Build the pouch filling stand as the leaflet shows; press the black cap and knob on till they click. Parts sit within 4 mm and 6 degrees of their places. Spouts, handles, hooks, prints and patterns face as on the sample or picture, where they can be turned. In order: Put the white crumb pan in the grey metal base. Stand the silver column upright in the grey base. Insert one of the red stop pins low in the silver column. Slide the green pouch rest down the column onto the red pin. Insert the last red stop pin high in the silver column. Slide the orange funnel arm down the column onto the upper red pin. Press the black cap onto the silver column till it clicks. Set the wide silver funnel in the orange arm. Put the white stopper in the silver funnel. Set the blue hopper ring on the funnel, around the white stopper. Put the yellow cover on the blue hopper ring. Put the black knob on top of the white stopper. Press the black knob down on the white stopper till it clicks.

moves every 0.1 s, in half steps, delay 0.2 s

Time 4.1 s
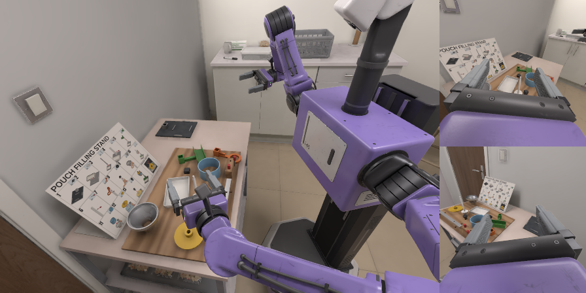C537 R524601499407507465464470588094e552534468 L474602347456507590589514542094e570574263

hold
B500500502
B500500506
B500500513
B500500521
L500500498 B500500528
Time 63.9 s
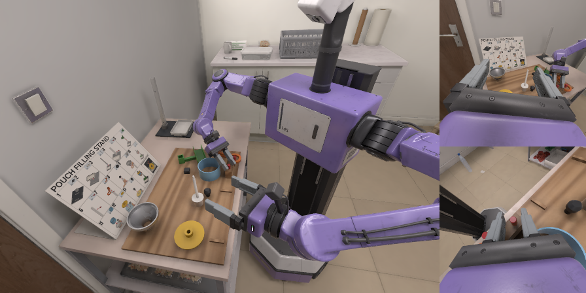C537 R503661418552559438424500435035e498605529 L495602336420507560560514578094e619574305

R500500500
hold
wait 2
R500476500
R500452500
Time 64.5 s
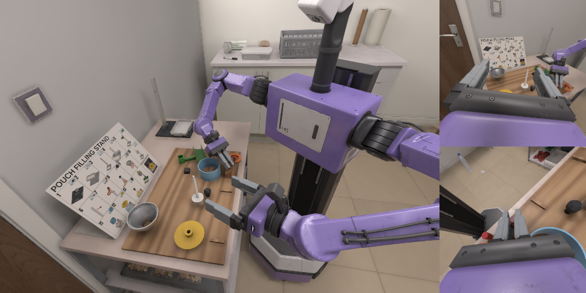C537 R503661418552559438424500435013e498605529 L495602336420507560560514578094e619574305

R500428500e517502515
R498422502e515502511
R487428515506508496500e526506518
R470438529509518491500
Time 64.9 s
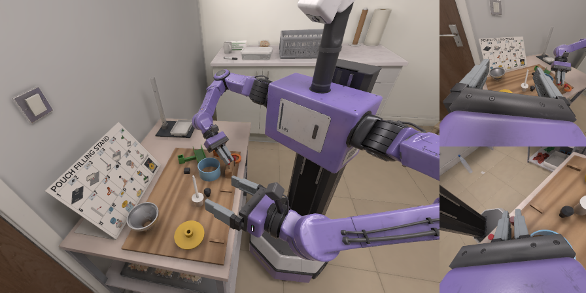C537 R503652418552559438424500436013e500606530 L495602336420507560560514578094e619574305

R456460544515528485500
R448476553519534482500
R447492557520536480500
R445498557520538480500
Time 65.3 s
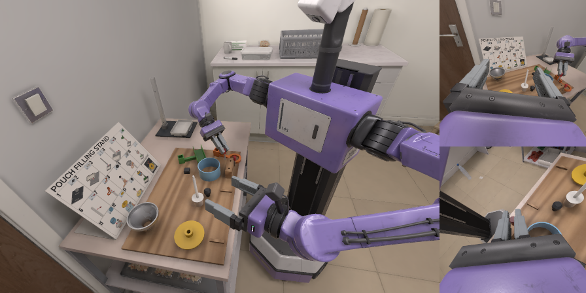C537 R496642425547560436415511448013e509609535 L495602336420507560560514578094e619574305

R447502559518538480500
R447502559518538480500
R449504559518538480500
R449506559516540481500
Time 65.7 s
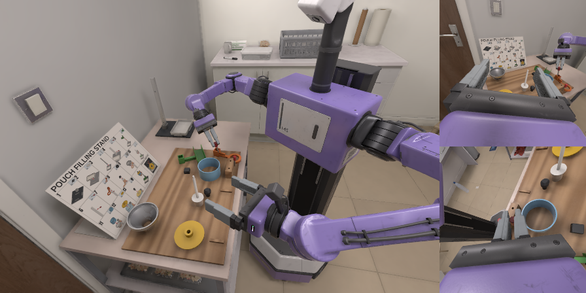C537 R487641434540562433408525469013e515611538 L495602336420507560560514578094e619574305

R451508558516540481500
R453508558514540481500
R453506558514538481500e525492508
R453506558512540479500
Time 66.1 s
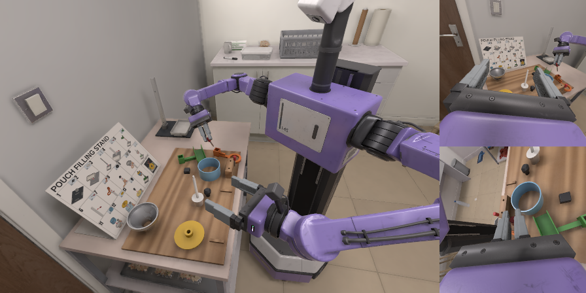C537 R478642445531565430408538495013e522613540 L495602336420507560560514578094e619574305

R453508560512540479500
R455508560510540479500
R457510560510540481500
R457510560508542481500
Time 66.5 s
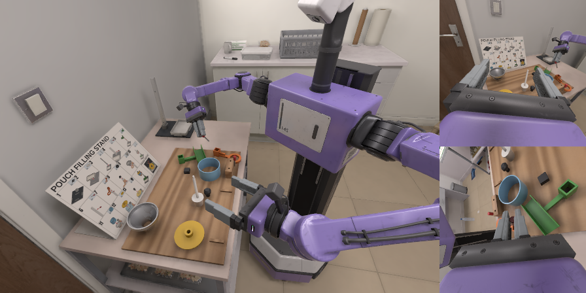C537 R470644456522567429416550521013e527612541 L495602336420507560560514578094e619574305

R459510560508542479500
R459510560506542479500
R459508560506542479500
R459510560504542482500
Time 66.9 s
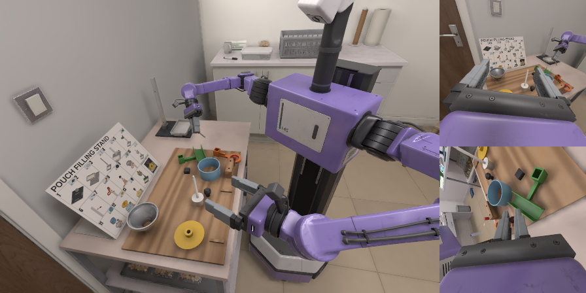C537 R461646468511568428434559546013e532613542 L495602336420507560560514578094e619574305

R461510562504542482500
R463510561502542482500
R463510561502542480500
R465510559500542480500e508496501
